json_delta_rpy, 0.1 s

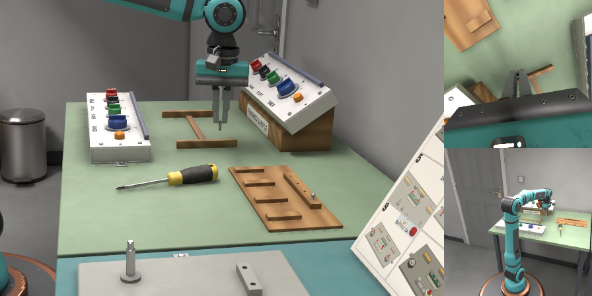R 636 62 88, 0 -1 -100, -100 -10 0, 8. Base. Camera 774 -1249 448, -10 95 -31, 99 11 4

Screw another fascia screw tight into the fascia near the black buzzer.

{"arm": {"position": {"x": -18.7, "y": 20.9, "z": 0.2}, "rotation": {"roll": 0.1, "pitch": 0.0, "yaw": 7.6}, "grip": 0.00}}
